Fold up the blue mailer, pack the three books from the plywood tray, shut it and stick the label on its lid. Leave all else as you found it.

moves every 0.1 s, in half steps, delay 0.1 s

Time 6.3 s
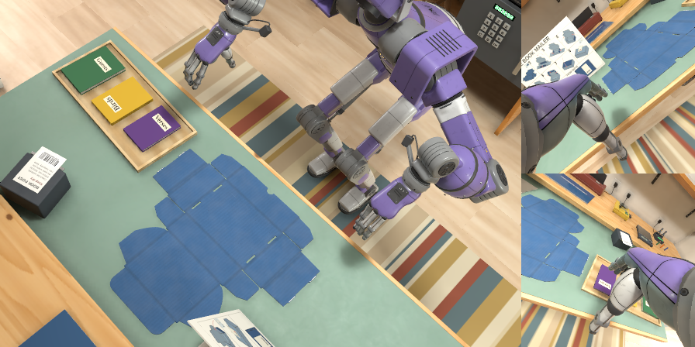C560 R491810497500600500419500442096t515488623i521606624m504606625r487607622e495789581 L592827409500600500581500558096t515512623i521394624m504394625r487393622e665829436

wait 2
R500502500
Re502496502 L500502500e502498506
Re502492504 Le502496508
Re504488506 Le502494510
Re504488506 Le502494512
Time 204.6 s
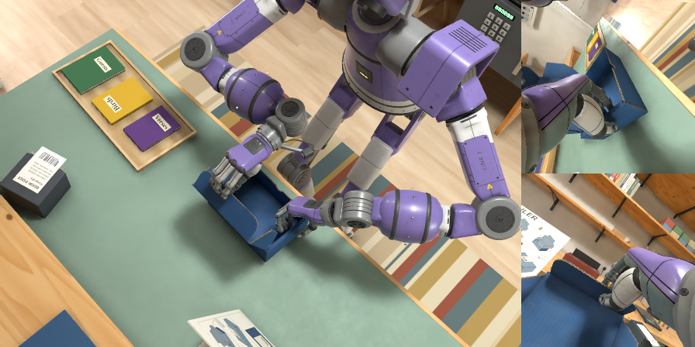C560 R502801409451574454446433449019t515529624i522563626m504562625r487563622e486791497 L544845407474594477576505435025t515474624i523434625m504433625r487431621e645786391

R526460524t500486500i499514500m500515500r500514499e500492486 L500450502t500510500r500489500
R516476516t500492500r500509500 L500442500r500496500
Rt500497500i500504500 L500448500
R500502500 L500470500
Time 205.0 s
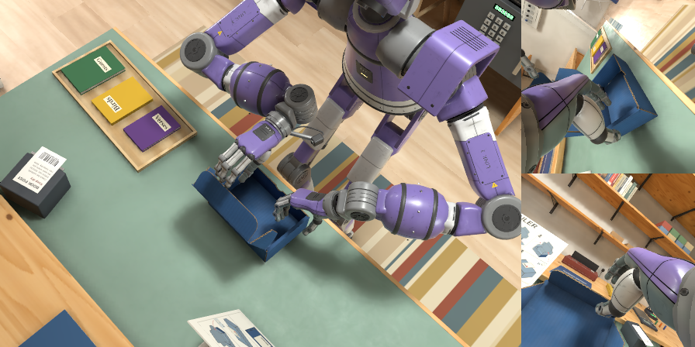C560 R506794413451574454446433449051t515513624i521579626m504579625r487580622e486790495 L544835408474594477576505435051t515486624i521420625m504420625r487418621e646783390

hold
hold
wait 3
R502498502
hold
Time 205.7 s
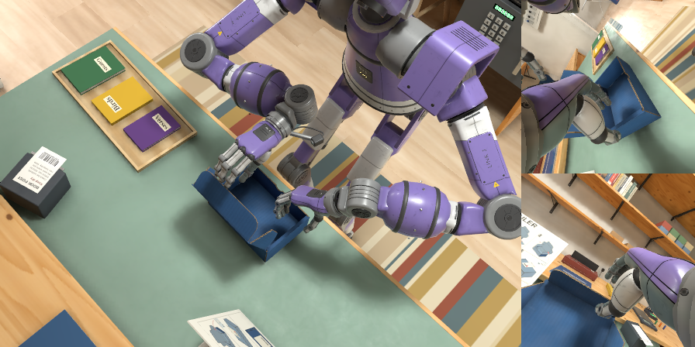C560 R506794412451574454446433449052t515513624i521580626m504580625r487581622e486790495 L544832408474594477576505435052t515487624i521420625m504420625r487419621e646781389

R500500500
hold
hold
hold
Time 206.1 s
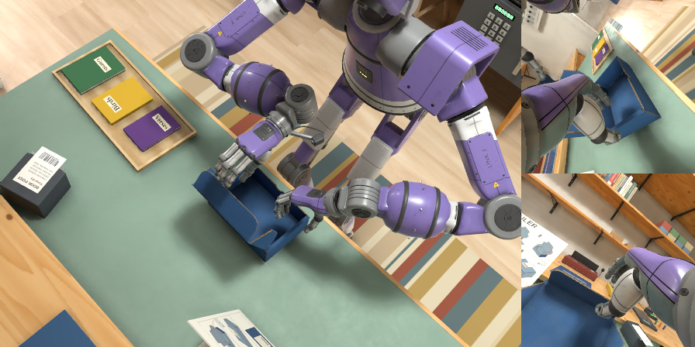C560 R506794413451574454446433449052t515513624i521580626m504580625r487581622e486790495 L544832408474594477576505435052t515487624i521420625m504420625r487419621e646781389

Le502520514
Le504542528
Le502552538
Le500554542
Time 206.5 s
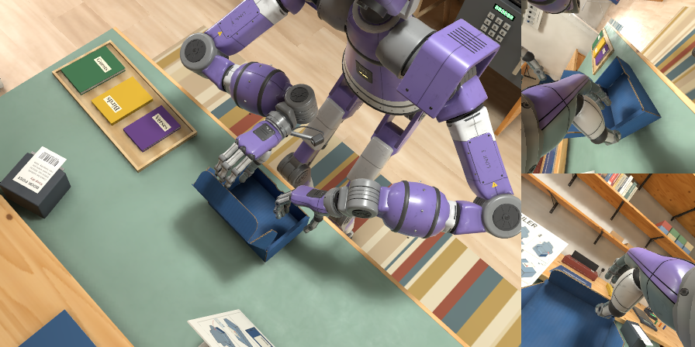C560 R506794413451575454446433449052t515513624i521580626m504580625r487581622e486790495 L544832408474594477576505435052t515487624i521420625m504420625r487419621e646785392

Le496558548
Le492560552
Le486562556
Le480562562
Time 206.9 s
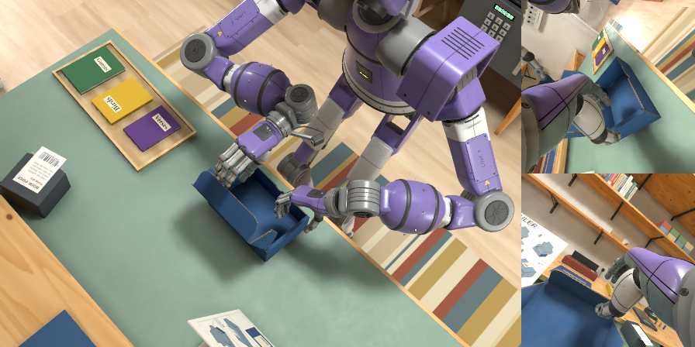C560 R506794413451574454446433449052t515513624i521580626m504580625r487581622e486790495 L544832408474594477576505435052t515487624i521420625m504420625r487419621e646797401

Le474558564
Le480538544
hold
hold
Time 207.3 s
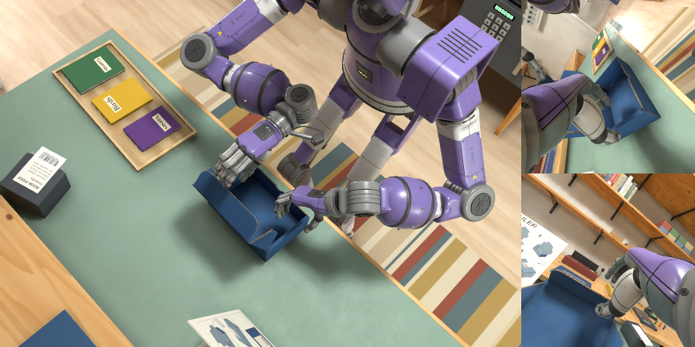C560 R506794413451574454446433449052t515513624i521580626m504580625r487581622e486790495 L544832407474594477576505435052t515487624i521420625m504420625r487419621e642808413

hold
Re510516506
Re528542518
Re544560524
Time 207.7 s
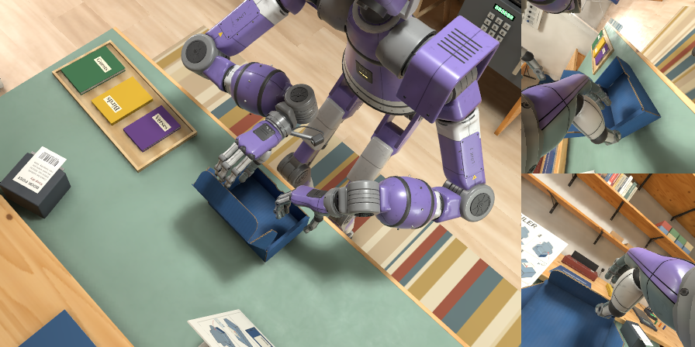C560 R506794413451575455446433449052t515513624i521580626m504580625r487581622e487791495 L544832407474594477576505435052t515487624i521420625m504420625r487419621e642809413

R502500500e554566526
Re558562524
Re566560524
Re570556524
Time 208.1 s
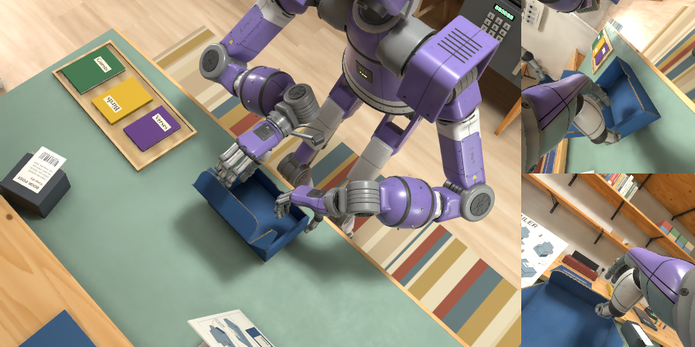C560 R506794413452575455446434449052t515513624i521580626m504580625r487581622e497804500 L544832407474594477576505435052t515487624i521420625m504420625r487419621e642809413

Re576552522
Re580548518
Re570538514
hold
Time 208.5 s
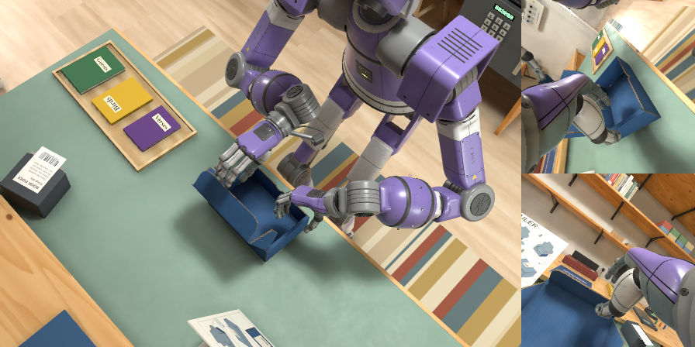C560 R506794413452575455446434449052t515513624i521580626m504580625r487581622e513815504 L544832408474594477576505435052t515487624i521420625m504420625r487419621e642808413

R498500500
hold
hold
L502500498502498500500
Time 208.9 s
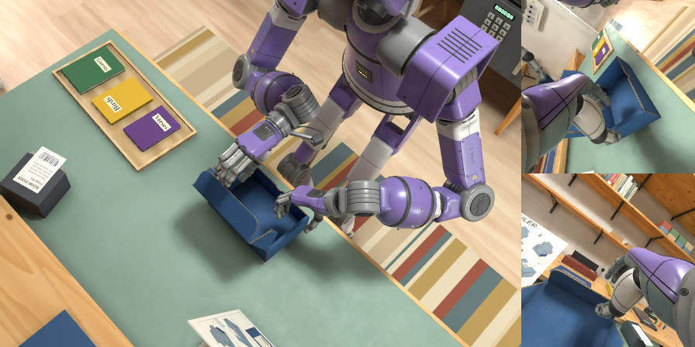C560 R506794413451575454446433449052t515513624i521580626m504580625r487581622e517817505 L544832407474594477576505435052t515487624i521420625m504420625r487419621e642809413

L516492480506486502500
L530486458510472504500
L538482448512464504500e536492518
L536482448512464504500
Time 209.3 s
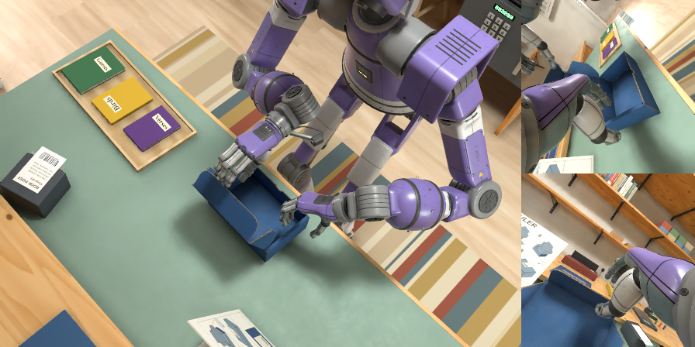C560 R506794413451574454446433449052t515513624i521580626m504580625r487581622e517817505 L548830402475595479584510446052t515487624i521420625m504420625r487419621e645807414

L536484448512464504500
L536484448512464502500
L538482448512462502500
L538482446512462504500
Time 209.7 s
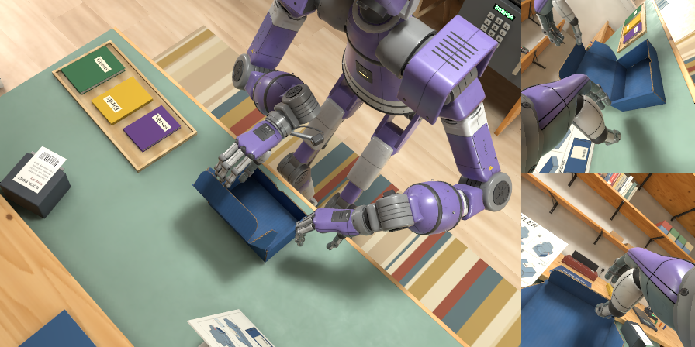C560 R506794413451574454446433449052t515513624i521580626m504580625r487581622e517817505 L556826391479596482595516472052t515487624i521420625m504420625r487419621e652806418

L538484448512464504500e512502520
L536484448512464504500
L538482448512462504500
L538482448512462502500
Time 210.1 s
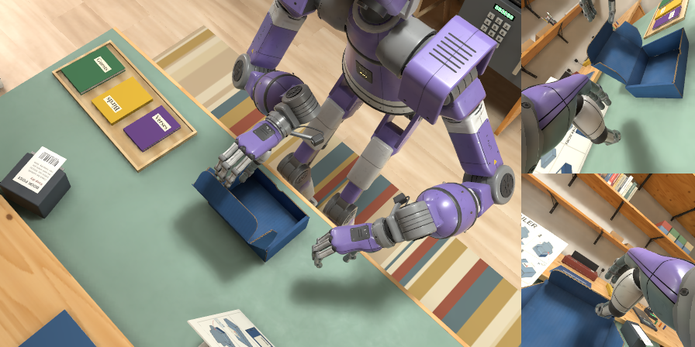C560 R506794413451574454446433449052t515513624i521580626m504580625r487581622e517817505 L564823379480597485598520500052t515487624i521420625m504420625r487419621e655805421

L538482446514462502500
L536484448512464504500
L536482448512464504500
L536484452512466504500
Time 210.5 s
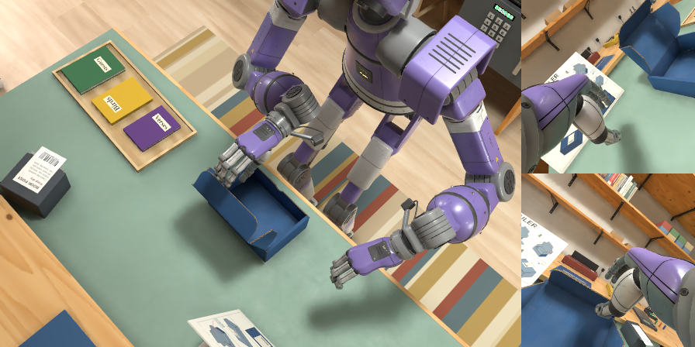C560 R506794413451574454446433449052t515513624i521580626m504580625r487581622e517817505 L572819368481598489593521529052t515487624i521420625m504420625r487419621e656805422

L522490468506478502500
hold
hold
hold
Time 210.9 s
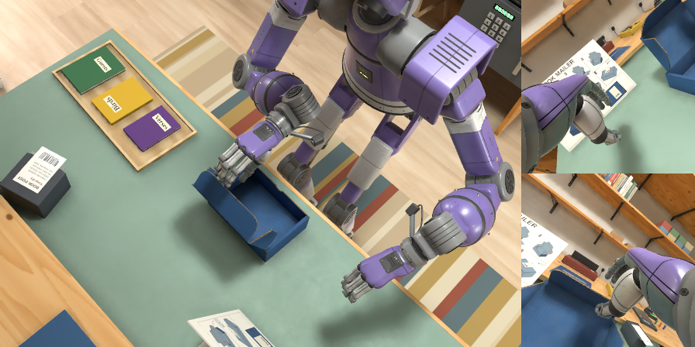C560 R506794413451574454446433449052t515513624i521580626m504580625r487581622e517817505 L576817363481598491589521541052t515487624i521420625m504420625r487419621e656805422

hold
hold
L502498502
Le496504502
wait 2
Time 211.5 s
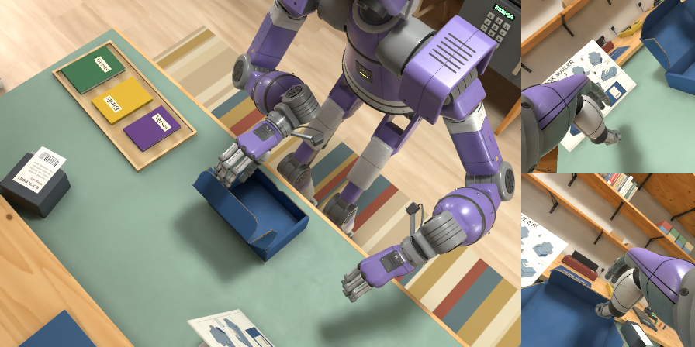C560 R506794413451574454446433449052t515513624i521580626m504580625r487581622e517817505 L576817363481598491589521541052t515487624i521420625m504420625r487419621e656805422

hold
R474512530498514492500t500495500i500505500m500505500r500505500
R448524560498528486500t500490500i500510500m500511500r500511500
R438532572498534482500t500485500i500515500m500515500r500515500
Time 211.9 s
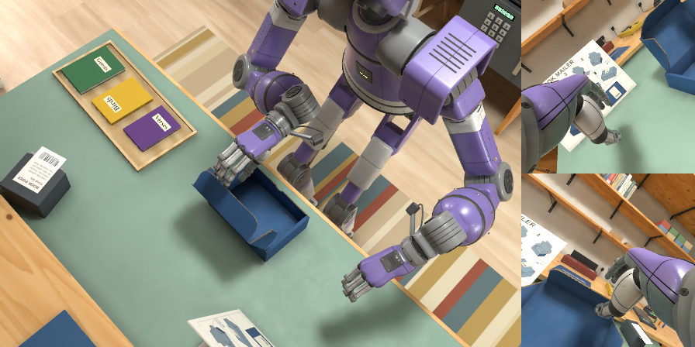C560 R504795415451575456443434451054t515512624i521581626m504581625r487582622e518818506 L576817363481598491589521541052t515487624i521420625m504420625r487419621e655806422

R436530572498536482500t500483500i500517500m500517500r500517499e508506544
R436530572498536482500t500482498i500517498m500518499r500517499e504504542
R438530570498534484500t500487496i500512496m500514498r500513498e504502540
R438532572498534484500t500492497r500508498e506502538
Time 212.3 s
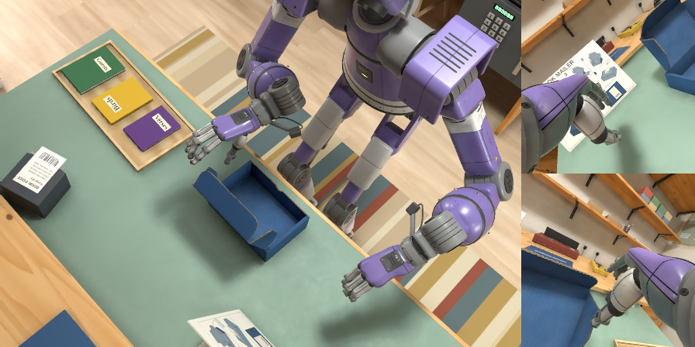C560 R491802431452581466424442469094t515492624i521602625m504601625r487602622e520819516 L576817363481598491589521541052t515487624i521420625m504420625r487419621e655806422

R438530570498534484500e504502532
R436530570498536482500e502500530
R434530572498536482500
R436530572498534482500
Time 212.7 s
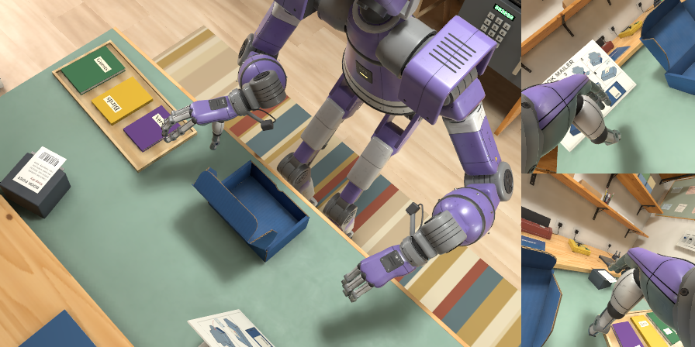C560 R478809446456586476412453491096t515485621i521605625m503609623r487610620e521820524 L576817363481598491589521541052t515487624i521420625m504420625r487419621e655806422

R436530572500534484500
R436530572500536484500e496498516
R436530572498536482500e492496514
R436530572498534482500e492496510
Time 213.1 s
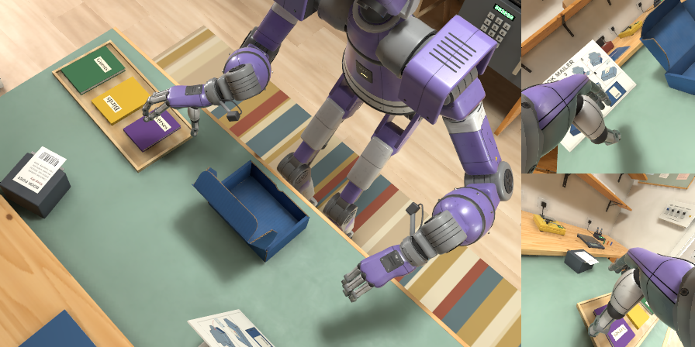C560 R464815462462592486408464515096t515484621i521605625m503609623r487610620e521819529 L576817363481598491589521541052t515487624i521420625m504420625r487419621e655806422

R436530572498534484500e492496506
R434532572498534484500e488496502
R434530574498534482500e484494498
R434530574498534482500e478492494
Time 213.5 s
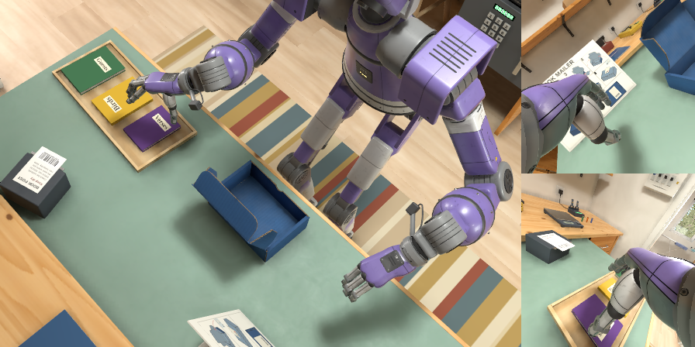C560 R451822478472596492410477538096t515484621i521605625m503609623r487610620e519819531 L576817363481598491589521541052t515487624i521420625m504420625r487419621e655806422

R436530572500534484500e474490494
R434530572500534484500e470488492
R434530572498534484500e466486490
R436530572498536482500e462482488
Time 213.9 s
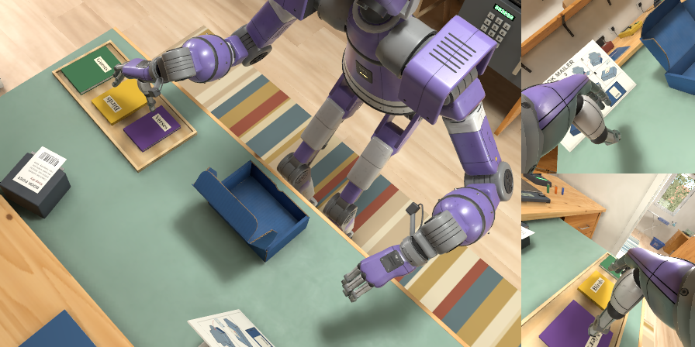C560 R438829494484599496421489560096t515484621i521605625m503609623r487610620e514817529 L576817363481598491589521541052t515487624i521420625m504420625r487419621e655806422

R440528570498534484500
R462516542500520492500
R486506514500506498500
hold
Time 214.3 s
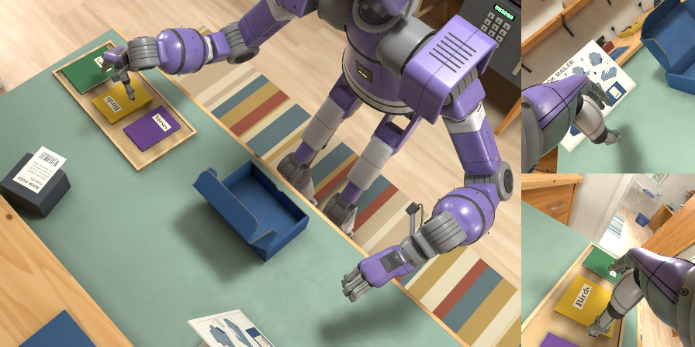C560 R427835507494600496435499576096t515484621i521605625m503609623r487610620e507813527 L576817363481598491589521541052t515487624i521420625m504420625r487419621e655806422

hold
R500530500
R500558500
R502574500
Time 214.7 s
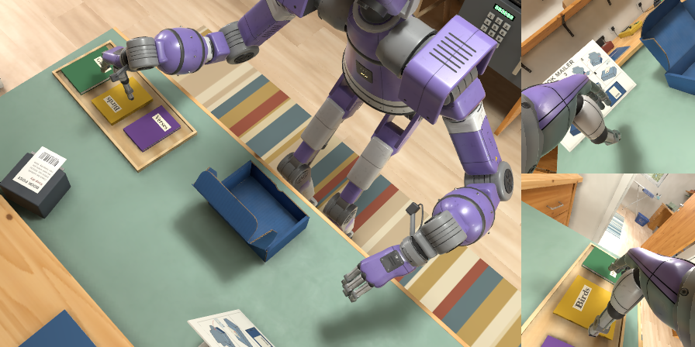C560 R426836507494600496435499576096t515484621i521605625m503609623r487610620e507813527 L576817363481598491589521541052t515487624i521420625m504420625r487419621e655806422

R500568500
R500556500
R500540500
R502530500
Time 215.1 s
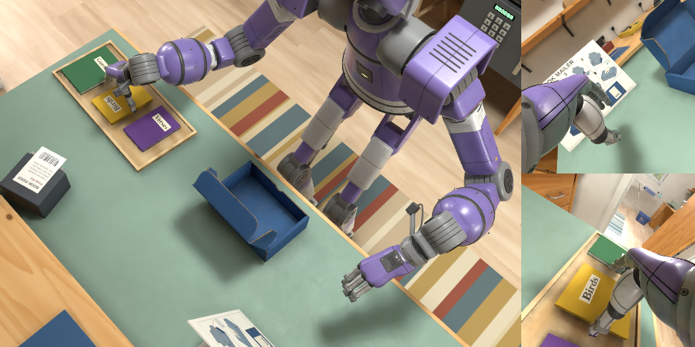C560 R426851508494600497435499576096t515484621i521605625m503609623r487610620e511815527 L576817363481598491589521541052t515487624i521420625m504420625r487419621e655806422

R502524500
R500514500
Ri500506497
R500502500500498500500i500506497
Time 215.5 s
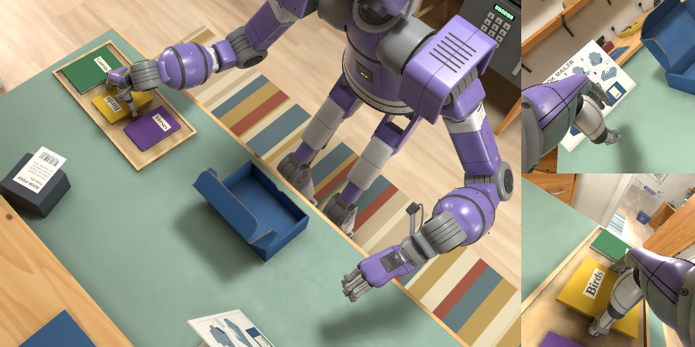C560 R426855508494600497435498576096t515484621i521605624m503609623r487610620e512816526 L576817363481598491589521541052t515487624i521420625m504420625r487419621e655806422

Ri500507496m501500500
Rt500503501i500496501m501498501r500498501
Rt500505502i500494502m501496502r500496502
Ri500494501
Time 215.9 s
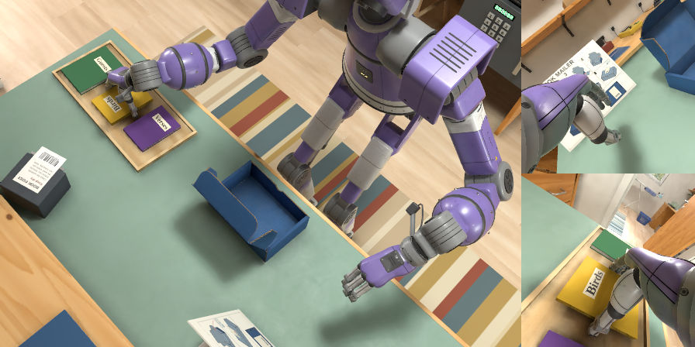C560 R427856508493600497434498576096t515485621i521606624m504609623r487610620e512816527 L576817363481598491589521541052t515487624i521420625m504420625r487419621e655806422

Rt500499500i500502500m500496502r500496501
Ri500503499m500495501r500494500
hold
Rm500494501r500495500
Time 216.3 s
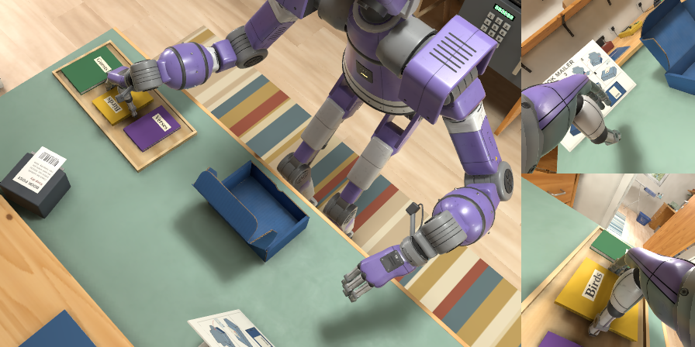C560 R426855508493600497435498576096t515485622i521602625m504608625r487604622e512816527 L576817363481598491589521541052t515487624i521420625m504420625r487419621e655806422

Rm500495501r500495500
Rr500494500
Rr500499500
hold
Rm501501500
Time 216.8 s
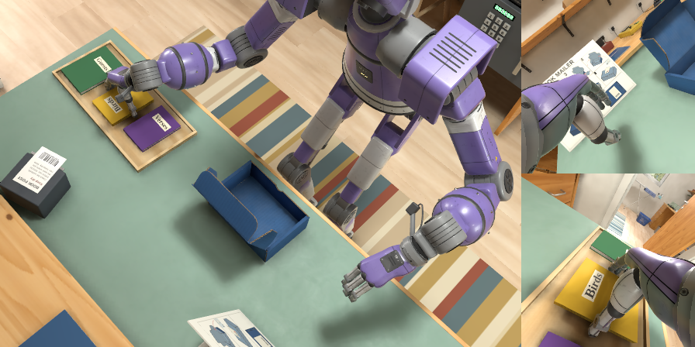C560 R426855508493600497434497575096t515484622i521604625m503607625r487598621e512816527 L576817363481598491589521541052t515487624i521420625m504420625r487419621e655806422

Rt500516505i500490503m501497501r500501500
Rt501531506i500482504m501492501
Rt501543504i499476503m500488501r500498501
Rt501540503r501493501
Rt501540503i499471501m500490501r501490502
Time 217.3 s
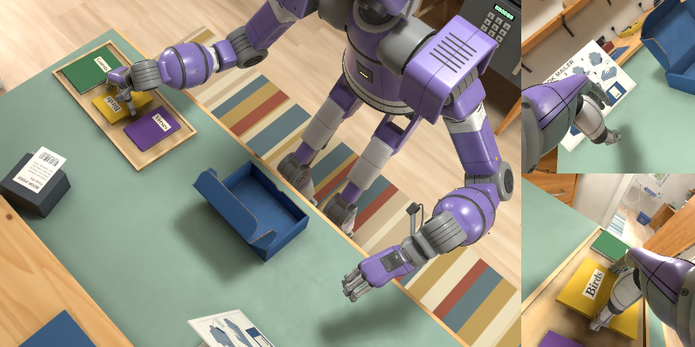C560 R426855508493600497434498575096t515490624i521602626m504603625r487601621e512816527 L576817363481598491589521541052t515487624i521420625m504420625r487419621e655806422

hold
hold
R500492498t501541503i499474502m500492501
R502476498
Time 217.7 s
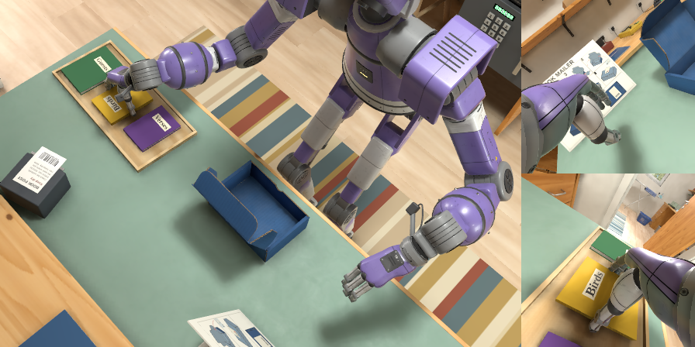C560 R426855508493600497434498575096t515490624i521600625m504601625r488600622e512816527 L576817363481598491589521541052t515487624i521420625m504420625r487419621e655806422

R500444500e486494508
R502424500e482490510
R522426494500492500500 L500500500
R546444486500484500500
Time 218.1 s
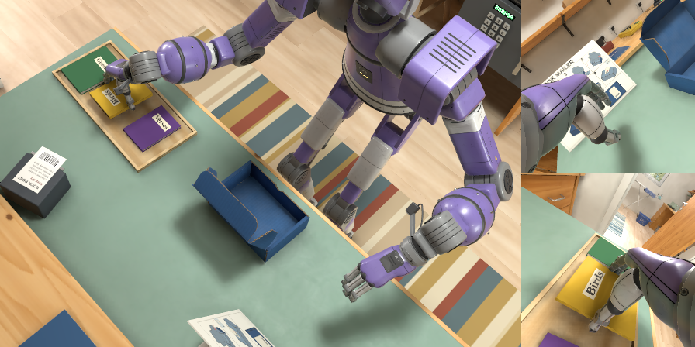C560 R427845507493600497434498575095t516490624i521600625m504600625r487600622e510815528 L576817363481598491589521541052t515487624i521420625m504420625r487419621e655806422

R576468478500474500500
R594486468500466502500
R596496458500462502500
R590496450500460500500e552510532
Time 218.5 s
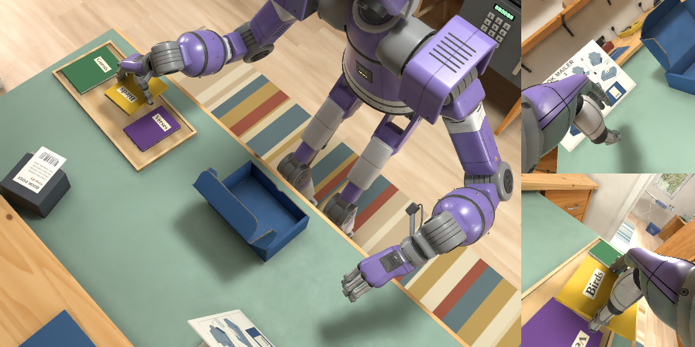C560 R441837503493600496422497563095t516490624i521600625m504600625r487600622e519818534 L576817363481598491589521541052t515487624i521420625m504420625r487419621e655806422

R584496444500460500500e540506528
R582496440500462500500e534504520
R580496440500462500500e532502514
R580494440500462500500t499541503i500473502r500493501e528502512
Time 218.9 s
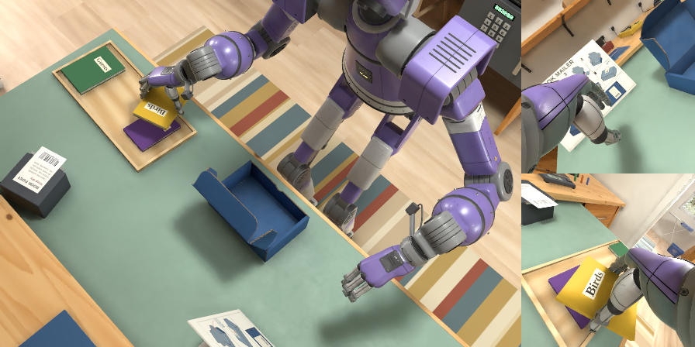C560 R459836491493600494408496538095t516490624i521600625m504600625r487600622e529819539 L576817363481598491589521541052t515487624i521420625m504420625r487419621e655806422

R582494440500460500500e524502512
R580494440500460502500e520502508
R580494438498462502500e516502504
R578496440498462500500
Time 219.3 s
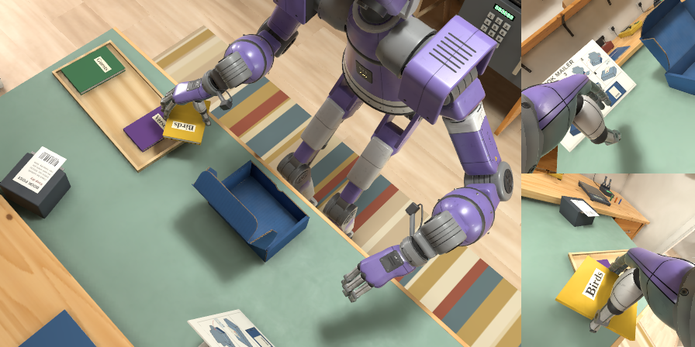C560 R476835478494600493401494510095t515490624i521600625m504600625r487600622e534820541 L576817363481598491589521541052t515487624i521420625m504420625r487419621e655806422

R580496440500460500500
R580494440500462500500
R580494440500462500500
R580494438500460500500e502504482
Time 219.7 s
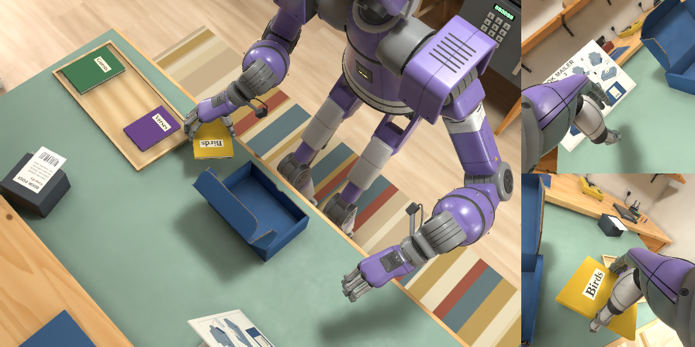C560 R493834465495599491402493482095t515490624i521600625m504600625r487600622e537821540 L576817363481598491589521541052t515487624i521420625m504420625r487419621e655806422

R578494440500462500500e498506478
R578494440498462502500e500508472
R572496432498462500500e500510460
R562494424500462500500e496508446
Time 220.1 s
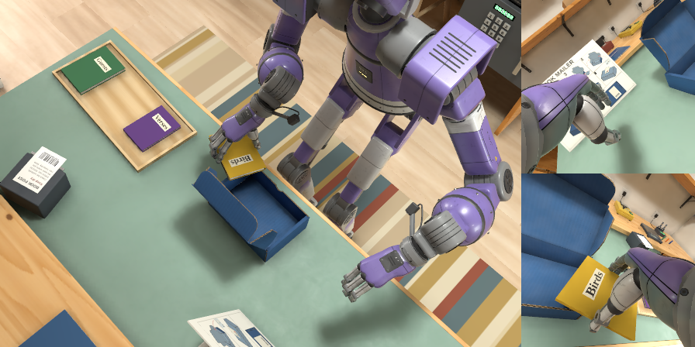C560 R510833452496599490411492455095t515490624i521600625m504600625r487600622e537822535 L576817363481598491589521541052t515487624i521420625m504420625r487419621e655806422

R556494416500462500500e492506438
R552494418500464500500e490504438
R530496450498478500500e494502462
R512498480498490500500
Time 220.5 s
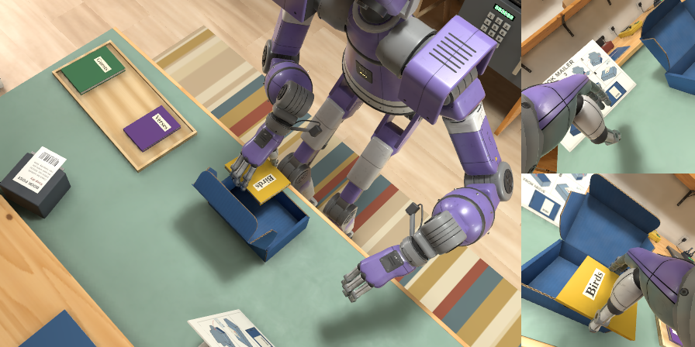C560 R522832435498599490426492433095t515490624i521599625m504600625r487600622e536823522 L576817363481598491589521541052t515487624i521420625m504420625r487419621e655806422

R500500500t500540503m499494500r501493501
hold
hold
hold
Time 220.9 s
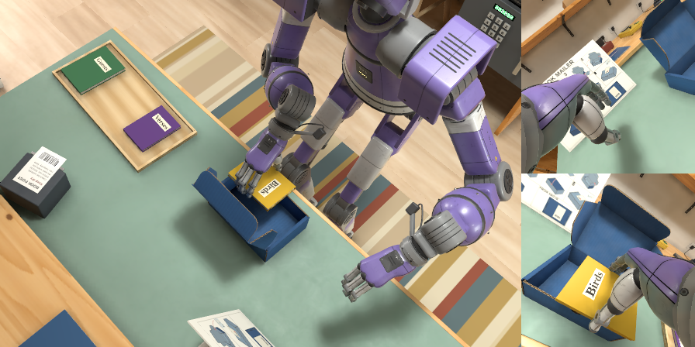C560 R524832433498599489429491430095t515490624i521600625m504600625r488600622e535823521 L576817363481598491589521541052t515487624i521420625m504420625r487419621e655806422

R498514470e492498478
R498528442e474496458
R498538444e474496464
R498542464e476496484
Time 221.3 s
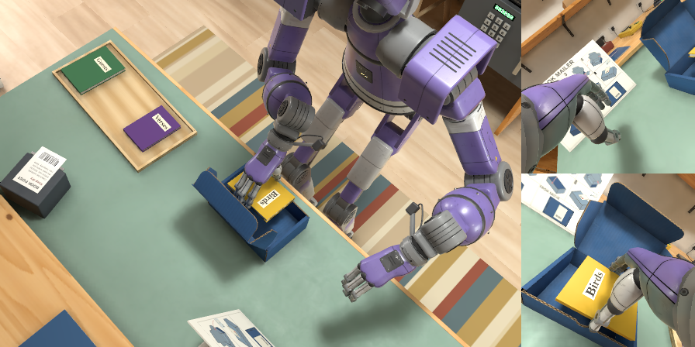C560 R523836425498599489429491430095t515490624i521600625m504600625r488600622e533823517 L576817363481598491589521541052t515487624i521420625m504420625r487419621e655806422

R500548484e474494502
R500552496e482496514
R500558500e496500518
R500554500e504500516
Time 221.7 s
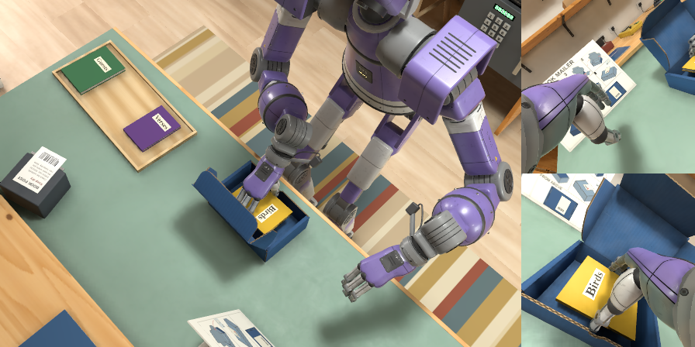C560 R523846422498599489429491430095t515490624i521600625m504600625r488600622e528822516 L576817363481598491589521541052t515487624i521420625m504420625r487419621e655806422

R500546502e504500514
R500534502e504500508
R500518500e502500504
R500504500500502500500
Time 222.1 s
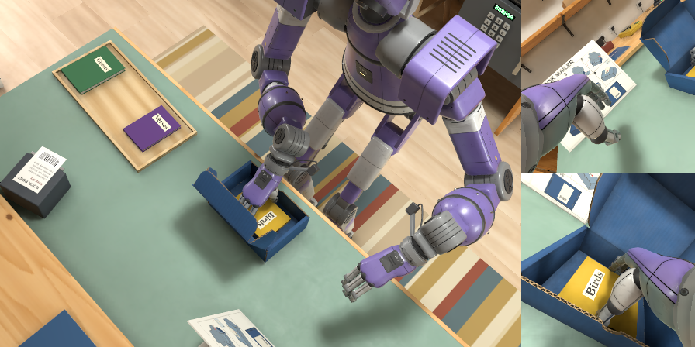C560 R523855422499599489429491430096t515489624i521600625m504600625r488600622e529822519 L576817363481598491589521541052t515487624i521420625m504420625r487419621e655806422

hold
Ri500472501m500494501
R500504500t500530504i500479502m500495501r500495501
Rt500510502i500493501m500498500r500498500
Rt500499500i500501500m500501500r500501500
Ri500502500m500502500r500501500
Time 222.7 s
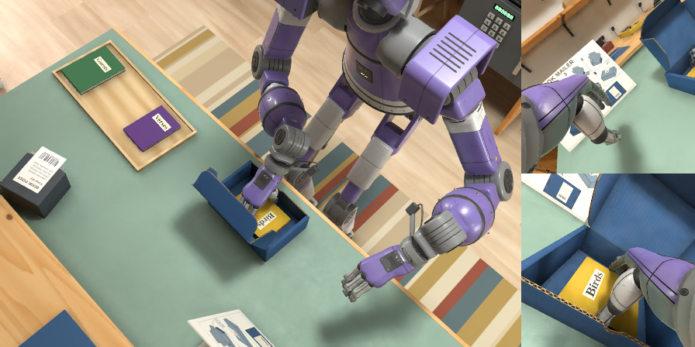C560 R523855422499599489429492430096t515489623i521600625m504600625r488600622e529822518 L576817363481598491589521541052t515487624i521420625m504420625r487419621e655806422

Rt500499500i500502500m500502500r500502500
Rt500499499i500501500m500502500r500502500
hold
Rm500501500
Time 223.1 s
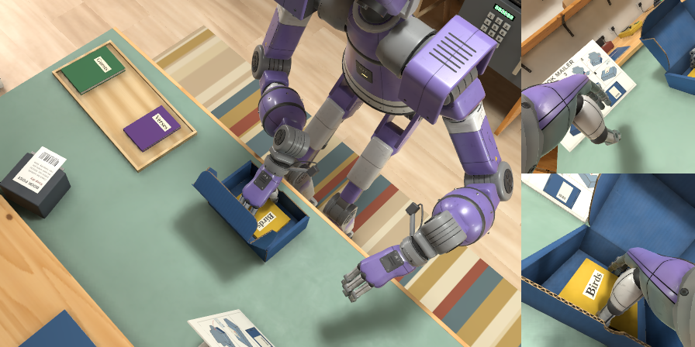C560 R523855422499599489429491430096t515487623i521602625m504603625r488602622e529822519 L576817363481598491589521541052t515487624i521420625m504420625r487419621e655806422

Rt500498499
Rt500497498
hold
Rt500497497
